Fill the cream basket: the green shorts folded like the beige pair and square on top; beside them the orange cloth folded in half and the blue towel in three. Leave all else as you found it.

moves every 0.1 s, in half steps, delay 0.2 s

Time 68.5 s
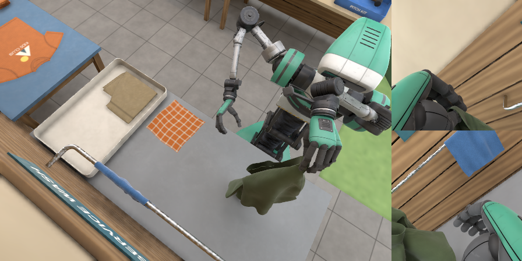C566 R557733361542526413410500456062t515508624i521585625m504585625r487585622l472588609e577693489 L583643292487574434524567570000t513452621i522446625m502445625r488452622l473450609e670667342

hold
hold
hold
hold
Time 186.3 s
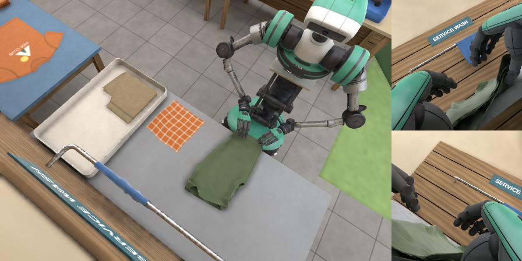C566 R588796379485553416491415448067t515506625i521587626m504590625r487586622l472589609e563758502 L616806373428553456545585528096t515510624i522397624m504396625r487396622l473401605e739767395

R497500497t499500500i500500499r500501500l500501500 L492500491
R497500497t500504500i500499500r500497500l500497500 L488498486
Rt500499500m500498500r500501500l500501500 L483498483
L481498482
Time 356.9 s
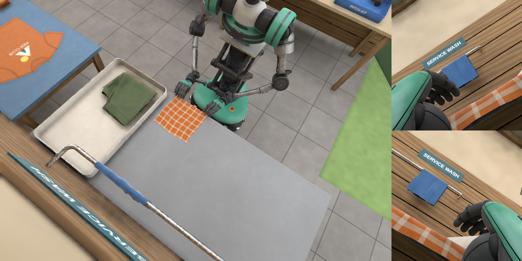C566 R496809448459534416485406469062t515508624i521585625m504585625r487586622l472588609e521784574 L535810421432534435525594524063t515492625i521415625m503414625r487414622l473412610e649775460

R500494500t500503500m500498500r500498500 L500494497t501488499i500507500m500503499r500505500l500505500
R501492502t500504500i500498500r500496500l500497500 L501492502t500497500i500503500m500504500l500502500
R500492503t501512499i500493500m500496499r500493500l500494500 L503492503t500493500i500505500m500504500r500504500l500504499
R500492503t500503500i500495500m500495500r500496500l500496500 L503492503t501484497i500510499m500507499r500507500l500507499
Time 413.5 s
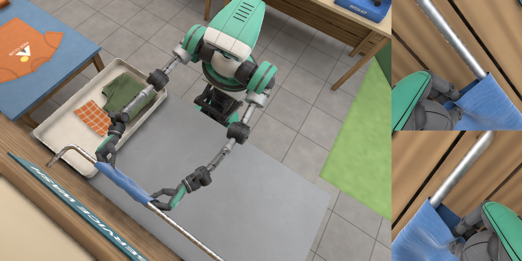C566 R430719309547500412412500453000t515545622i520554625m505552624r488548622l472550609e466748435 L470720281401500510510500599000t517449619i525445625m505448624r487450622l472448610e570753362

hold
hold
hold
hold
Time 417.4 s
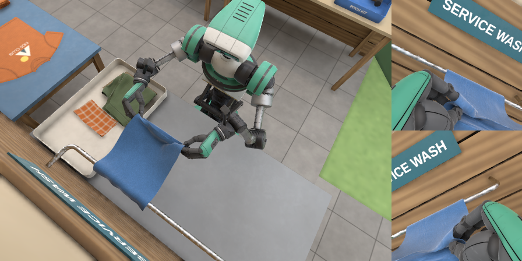C566 R459694353539535415414482453000t515545622i520554625m505553624r488548622l472550609e450750455 L499694324407535509516519597000t515448619i523443626m503448624r487451622l472449610e593755355

R513494523505500506500 L517496520498500494500
R510494520502500506500 L515496517498500494500
R506496516 L513494512
R502496511501500502500 L509496508
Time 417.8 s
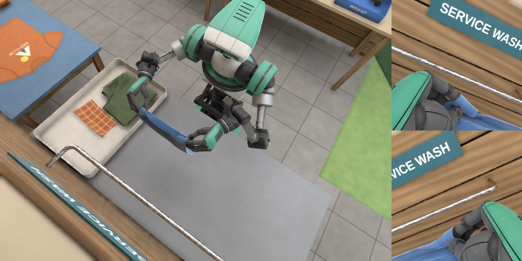C566 R463692359537540416415480452000t515545622i520554625m505553624r488548622l472550609e449749457 L504693330409540507517522596000t515448619i523444626m503448624r487451622l472449610e595754355

hold
hold
hold
hold
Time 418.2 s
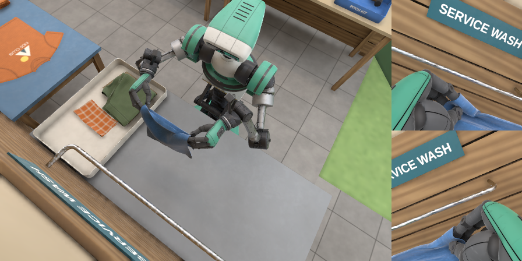C566 R464692361537541417415479452000t515545622i520554625m505553624r488548622l472550609e448748458 L505692332409541507517522596000t516448619i523444626m503448624r487451622l472449610e596753354

hold
hold
hold
hold
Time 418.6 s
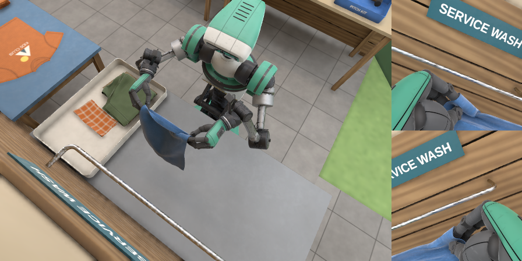C566 R464692361537541417415479452000t515545622i520554625m505553624r488548622l472550609e448748458 L505692332409541507517522596000t516448619i523444626m503448624r487451622l472449610e596753354

hold
hold
hold
hold
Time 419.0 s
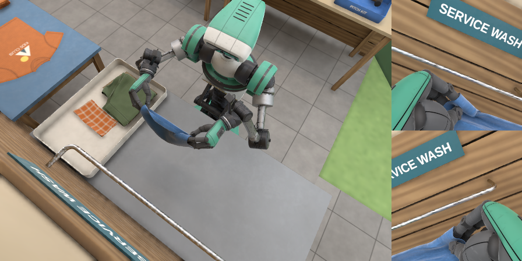C566 R464692361537541417415479452000t515545622i520554625m505553624r488548622l472550609e448748458 L505692332409541507517522596000t516448619i523444626m503448624r487451622l472449610e596753354

hold
hold
hold
hold
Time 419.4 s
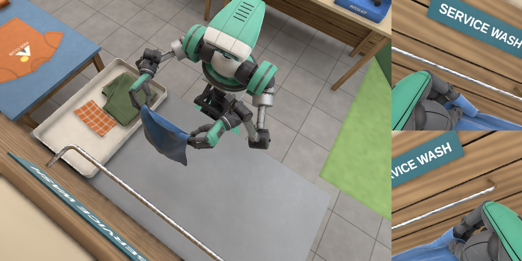C566 R464692361537541417415479452000t515545622i520554625m505553624r488548622l472550609e448748458 L505692332409541507517522596000t516448619i523444626m503448624r487451622l472449610e596753354

hold
hold
hold
hold
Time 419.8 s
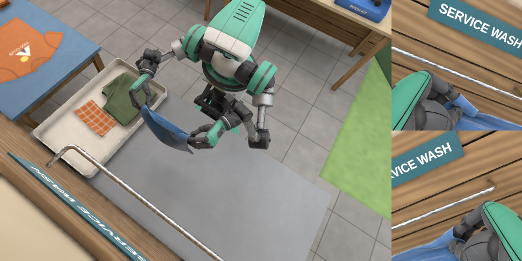C566 R464692361537541417415479452000t515545622i520554625m505553624r488548622l472550609e448748458 L505692332409541507517522596000t516448619i523444626m503448624r487451622l472449610e596753354

hold
hold
hold
hold
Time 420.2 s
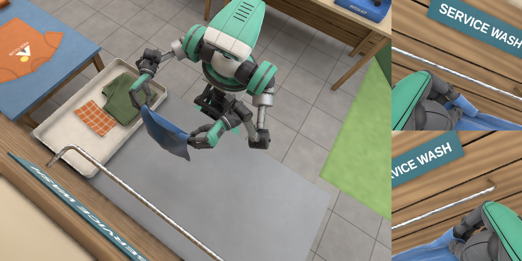C566 R464692361537541417415479452000t515545622i520554625m505553624r488548622l472550609e448748458 L505692332409541507517522596000t516448619i523444626m503448624r487451622l472449610e596753354

hold
hold
hold
hold
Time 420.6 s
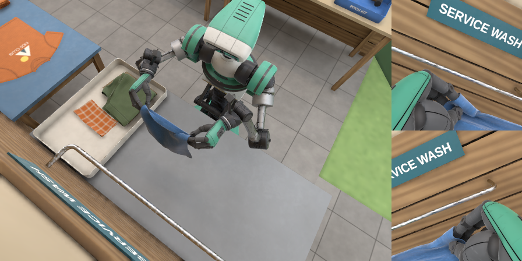C566 R464692361537541417415479452000t515545622i520554625m505553624r488548622l472550609e448748458 L505692332409541507517522596000t516448619i523444626m503448624r487451622l472449610e596753354

hold
hold
hold
hold
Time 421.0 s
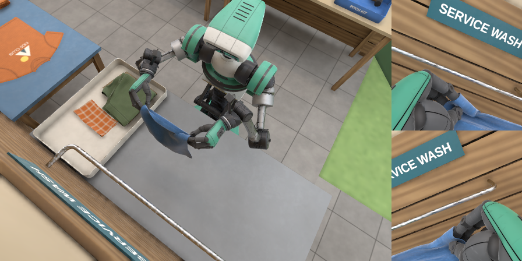C566 R464692361537541417415479452000t515545622i520554625m505553624r488548622l472550609e448748458 L505692332409541507517522596000t516448619i523444626m503448624r487451622l472449610e596753354

hold
hold
hold
hold
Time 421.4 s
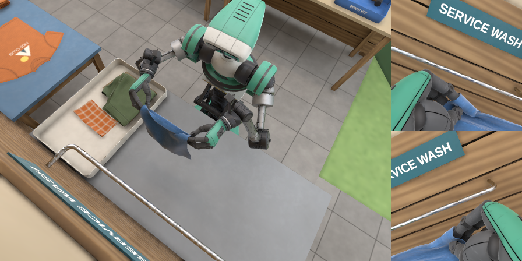C566 R464692361537541417415479452000t515545622i520554625m505553624r488548622l472550609e448748458 L505692332409541507517522596000t516448619i523444626m503448624r487451622l472449610e596753354

hold
hold
hold
hold
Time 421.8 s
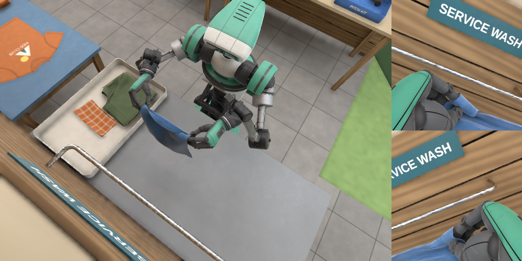C566 R464692361537541417415479452000t515545622i520554625m505553624r488548622l472550609e448748458 L505692332409541507517522596000t516448619i523444626m503448624r487451622l472449610e596753354

hold
hold
hold
hold
Re484478524
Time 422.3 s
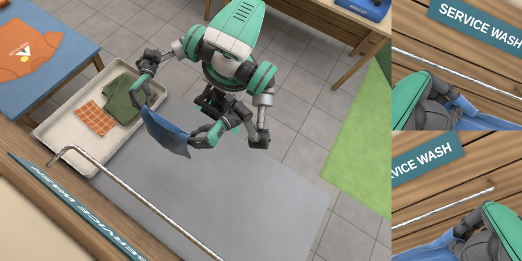C566 R464692361537541417415479452000t515545622i520554625m505553624r488548622l472550609e448748458 L505692332409541507517522596000t516448619i523444626m503448624r487451622l472449610e596753354

Re470456548
R497498503e468444560
Re474442558
Re479440555
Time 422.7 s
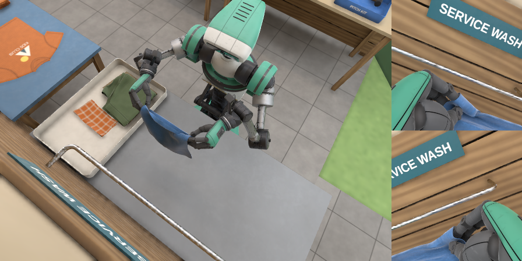C566 R464692360537541417415479452000t515545622i520554625m505553624r488548622l472550609e446744462 L505692332409541507517522596000t516448619i523444626m503448624r487451622l472449610e596753354

R496500501e485442550
Re491442548
R496500501501500502500e496444541
Re499446538
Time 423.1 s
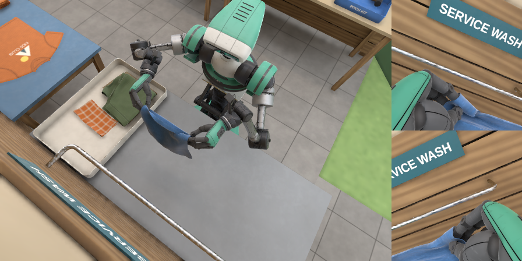C566 R464692361537541417415479452000t515545622i520554625m505553624r488548622l472550609e441732473 L505692332409541507517522596000t516448619i523443626m503448624r487451622l472449610e596754354

Re501454534
R494498502
hold
hold
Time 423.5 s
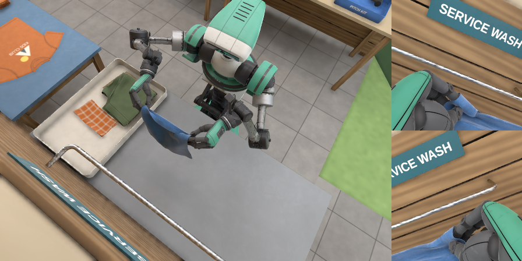C566 R464692361537541417415479452000t515545622i520554625m505553624r488548622l472550609e441721481 L505692332409541507517522596000t515448619i523443626m503448624r487451622l472449610e596753354

R496498501
hold
hold
L502496499499500498500e519488494
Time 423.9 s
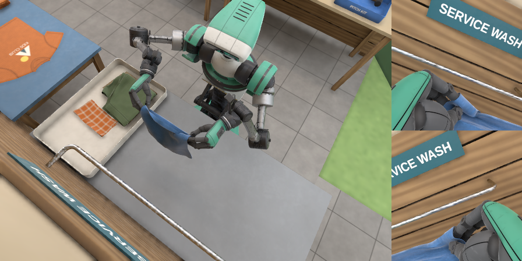C566 R464692361537541417415479452000t515545622i520554625m505553624r488548622l472550609e441721481 L505692332409541507517522596000t516448619i523444626m503448624r487451622l472449610e596753354

Le549468486
Re501494504 Le570454486
Le576448489
L503496500e573444495
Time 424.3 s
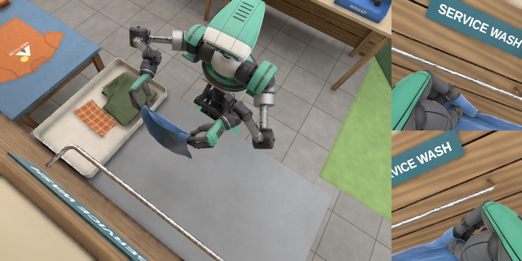C566 R464692361537541417415479452000t515545622i520554625m505553624r488548622l472550609e441720482 L505692332409542506517522596000t516448619i523443626m503448624r487451622l472449610e604748352

Le565444499
Le559442504
Le555442508
Le549444510
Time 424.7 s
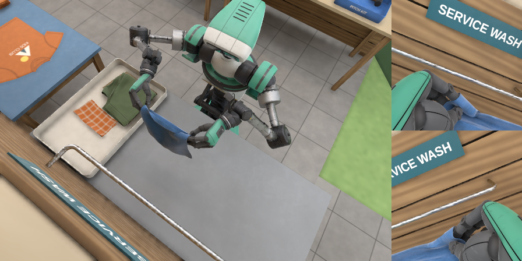C566 R464692361537541417415479452000t515545622i520554625m505553624r488548622l472550609e441720482 L505692332409542506517523596000t515448619i523443626m503448624r487451622l472449610e614739352

Le542450511
Le535456512
hold
hold
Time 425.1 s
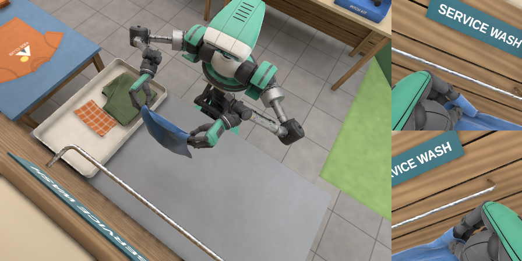C566 R464692361537541417415479452000t515545622i520554625m505553624r488548622l472550609e441720482 L505692332409542506517523596000t516448619i523443626m503448624r487451622l472449610e623728353

hold
hold
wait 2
B500495499
B500488498
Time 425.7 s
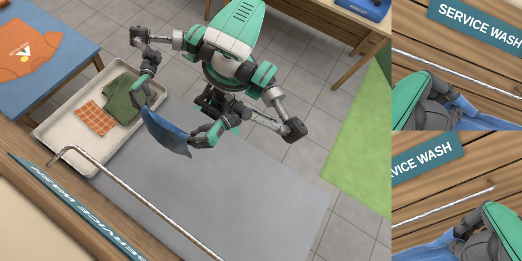C566 R464692361537541417415479452000t515545622i520554625m505553624r488548622l472550609e441720482 L505692332409542506517522596000t516448619i523443626m503448624r487451622l472449610e626725354

B501478497
B501469496
L493498504500500500500 B501461495
B501454494
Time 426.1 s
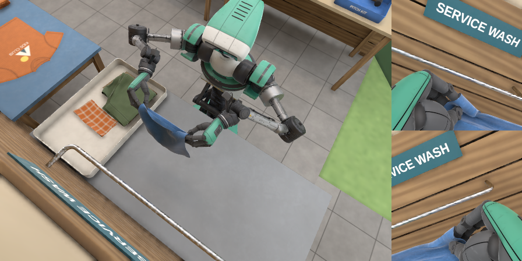C566 R461692363536542417415479452000t515545622i520554625m505553624r488548622l472550609e437720485 L502692334409541507517522596000t516448619i523443626m503448624r487451622l472449610e621725357

B502448493
B502442492
B502438492
B501435492
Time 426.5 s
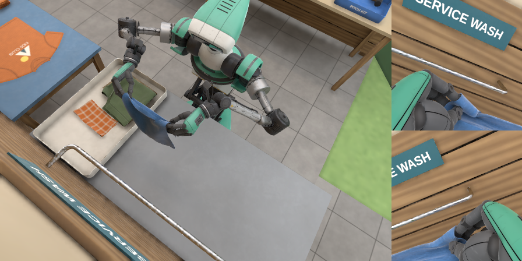C566 R443692376535542416414479454000t515545622i520554625m505553624r488548622l472550609e422720498 L483692346409541508519522596000t515448619i523443626m503448624r487451622l472449610e604725366

B501434491
B502434491
B502435491
B502437492
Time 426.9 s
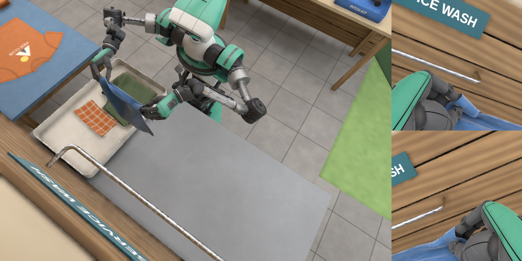C566 R418692394533541415413479456000t515545622i520554625m505553624r488548622l472550609e401720516 L457693364410542511521522595000t515448619i523443626m503448624r487451622l472449610e579725380

B501441492
B501445492
B501451493
B502458495
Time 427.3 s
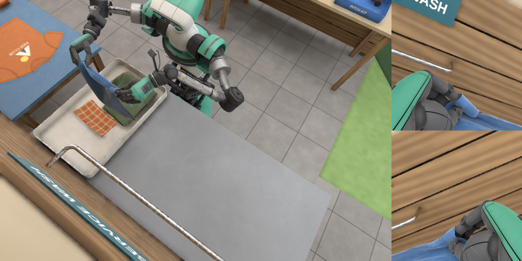C566 R391692415531541414412479458000t515545622i520554625m505553624r488548622l472550609e375720539 L430693383410542513524522594000t515448619i523444626m503448624r487451622l472449610e550725398

B501467496
B501475496
B501484497
hold
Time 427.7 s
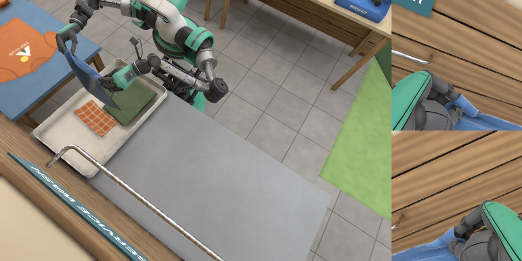C566 R376692427529541414411479459000t515545622i520554625m505553624r488548622l472550609e364720550 L414693395410542514525522594000t515448619i523444626m503448624r487451622l472449610e536725407

hold
hold
hold
hold
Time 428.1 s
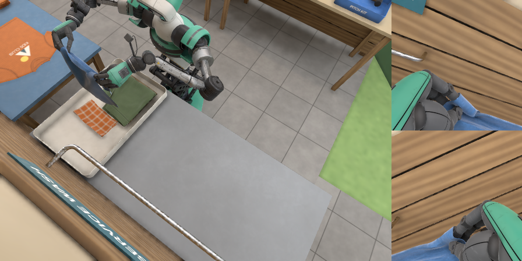C566 R374692429529541414411479460000t515545622i520554625m505553624r488548622l472550609e363720552 L412692397410542515526522594000t515448619i523444626m503448624r487451622l472449610e535725407

hold
R498500501 L498500501
hold
hold
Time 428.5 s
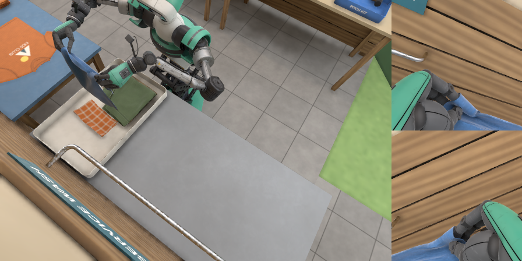C566 R374692429529541414411479460000t515545622i520554625m505553624r488548622l472550609e363720552 L412692397410542515526522594000t515448619i523444626m503448624r487451622l472449610e535725407

R500498500
hold
hold
hold
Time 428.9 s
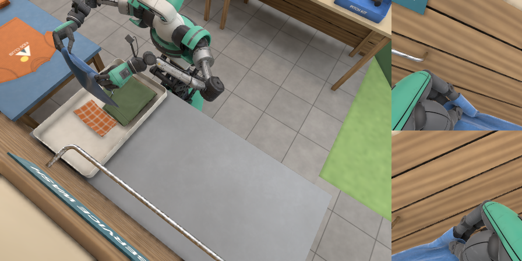C566 R375692429529541414411479460000t515545622i520554625m505553624r488548622l472550609e363720551 L412693396410541515526522594000t515448619i523443626m503448624r487451622l472449610e535725407

L503498500
hold
hold
hold
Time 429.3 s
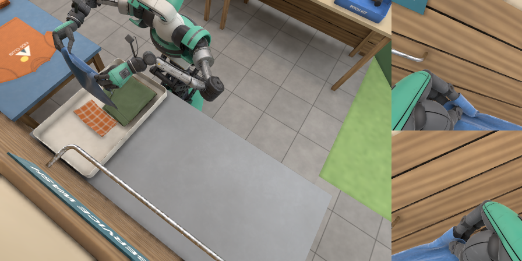C566 R375692429529541414411479460000t515545622i520554625m505553624r488548622l472550609e363720551 L412693396410541515526522594000t515448619i523443626m503448624r487451622l472449610e535725407

hold
hold
hold
hold
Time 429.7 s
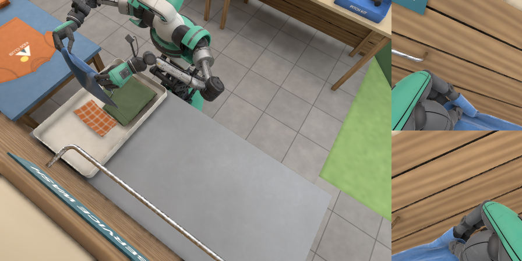C566 R375692429529541414411479460000t515545622i520554625m505553624r488548622l472550609e363720551 L412693396410541515526522594000t515448619i523443626m503448624r487451622l472449610e535725407

hold
R497502500 L499502498
R495506497 L496506495
R489514494 L492514491
R486520491 L488520489500498500500
R482528486 L484526485
R480534483498502501500 L481532482498498501500
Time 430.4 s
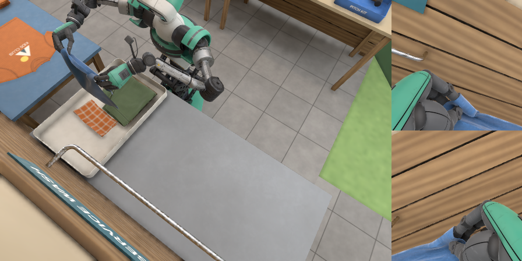C566 R374693428529541414411479460000t515545622i520554625m505553624r488548622l472550609e363721551 L411694396410541515526522594000t515448619i523444626m503448624r487451622l472449610e534725407

R477538480 L479538479498496501500
R473542478 L477542477
R472546477498502501500 L473544476498496501500
R470548475 L472548474
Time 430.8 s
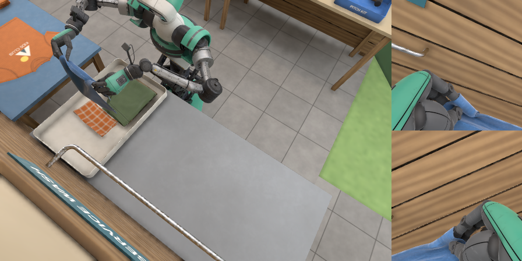C566 R369700424528541413411478461000t515545622i520554625m505553624r488548622l472550609e362724550 L407701392410541513524523594000t515448619i523444626m503448624r487451622l472449610e532728407

R469552474498502501500e499516493 L471550473498496501500
R468552472498502501500 L471550473e485516498
R466552474498502501500 L471552473500496500500
R466552474498502501500 L471550473498496501500
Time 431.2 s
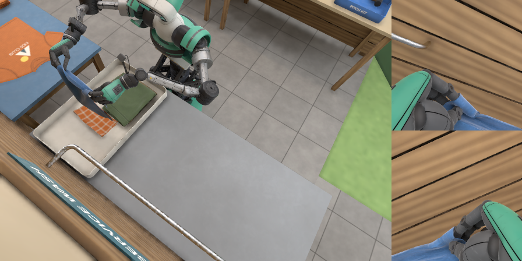C566 R363711419527541413411477462000t515545622i520554625m505553624r488548622l472550609e362728549 L401711387409540511522524595000t515448619i523444626m503448624r487451622l472449610e529733406

R466552474 L471550473498496501500
R469550474498502501500 L472548471497496500500
R470548475498504501500 L475546474
R472544477 L476544476500496500500
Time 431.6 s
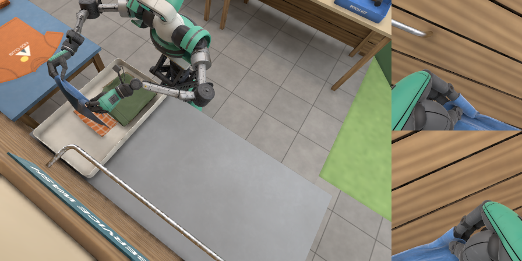C566 R356723412526540412410476463000t515545622i520554625m505553624r488548622l472550609e362734544 L394723380409540508519525595000t515448619i523444626m503448624r487451622l472449610e523738406

R474540480 L479538479
R477536483498502501500 L480534480498496501500e481512503
R480528486 L484528482
R482522489 L488522486
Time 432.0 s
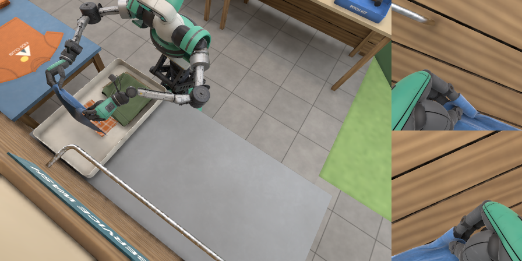C566 R351731408525540411410476464000t515545622i520554625m505553624r488548622l472550609e363738541 L389731376409540506518525595000t515448619i523444626m503448624r487451622l472449610e519742406

R488516492 L494516490500498500500
R492510497 L496508493
hold
L502500499
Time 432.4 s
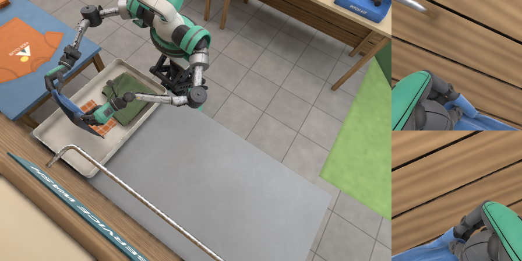C566 R347737404524539411410475465000t515545622i520554625m505553624r488548622l472550609e363740539 L386737373408540505516526595000t515448619i523444626m503448624r487451622l472449610e516744407

hold
R498498501
hold
hold
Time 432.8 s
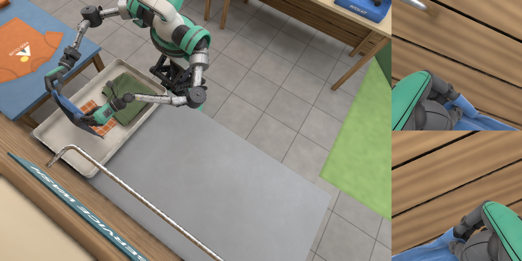C566 R347737405524539411410475465000t515545622i520554625m505553624r488548622l472550609e363740539 L385737373408539505516526595000t515448619i523444626m503448624r487451622l472449610e516744407

hold
hold
hold
hold
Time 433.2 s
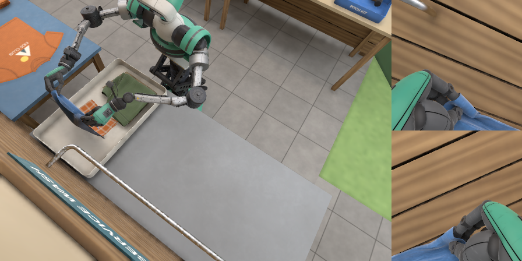C566 R347738404524539411410475465000t515545622i520554625m505553624r488548622l472550609e363740539 L385737373408539505516526595000t515448619i523444626m503448624r487451622l472449610e516744407

hold
hold
hold
hold
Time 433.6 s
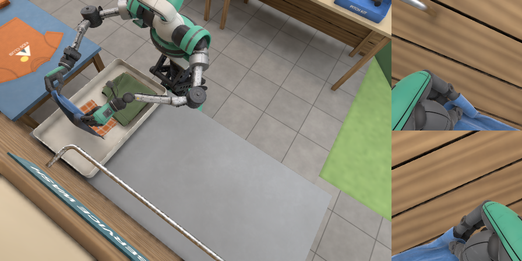C566 R347738404524539411410475465000t515545622i520554625m505553624r488548622l472550609e364740539 L385737373408539505516526595000t515448619i523444626m503448624r487451622l472449610e516744407

hold
hold
R497504500500502500500 L503504497500498500500
R496512498 L502512493
